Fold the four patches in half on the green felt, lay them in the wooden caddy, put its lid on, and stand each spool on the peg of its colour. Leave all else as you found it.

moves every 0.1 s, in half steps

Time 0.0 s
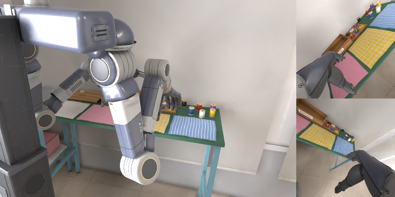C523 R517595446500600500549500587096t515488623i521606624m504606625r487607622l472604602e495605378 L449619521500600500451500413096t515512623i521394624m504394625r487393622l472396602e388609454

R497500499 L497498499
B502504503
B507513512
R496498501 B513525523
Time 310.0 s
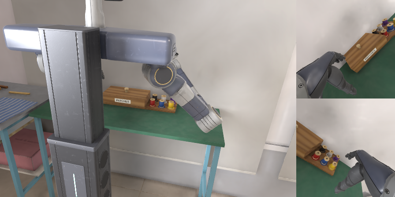C523 R535607545506596526522474594096t515488623i523605624m506607626r490540566l478539560e562601446 L423606565506598518456519412096t515512623i521395624m504393626r487393622l472397603e408620486

R489492459 L490496485502498500500
R492496463 L490498485502498500500
R492496469 L492496487
R494498481
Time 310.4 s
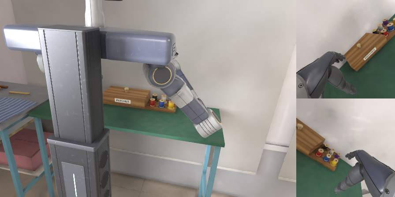C523 R533605536506596526522474594096t515488623i523605624m506607626r490540566l478539560e560603441 L421605562507598520458520412096t515512623i521395624m504393626r487393622l472397603e408621484

hold
hold
R500498500
hold
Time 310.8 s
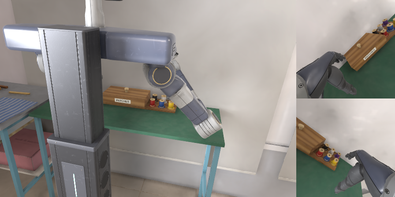C523 R533605535506597525522474594096t515488623i523605624m506607626r490540566l478539560e560603441 L421605562507598519458520412096t515512623i521395624m504393626r487393622l472397603e408621484

hold
R500500498
R502500498 L500500498
hold
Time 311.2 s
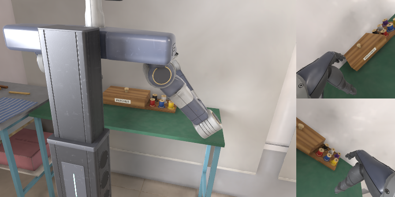C523 R533605535506597525522474594096t515488623i523605624m506607626r490540566l478539560e560603441 L421605562507598519458520412096t515512623i521395624m504393626r487393622l472397603e408621484

hold
L500498498
hold
hold
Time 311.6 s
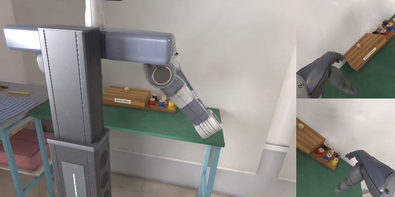C523 R533605535506597525522474594096t515488623i523605624m506607626r490540566l478539560e560603441 L421605562507598519458520412096t515512623i521395624m504393626r487393622l472397603e408621484

hold
hold
hold
hold
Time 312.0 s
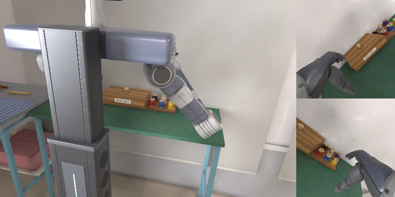C523 R533605535506597525522474594096t515488623i523605624m506607626r490540566l478539560e560603441 L421605562507598519458520412096t515512623i521395624m504393626r487393622l472397603e408621484

done
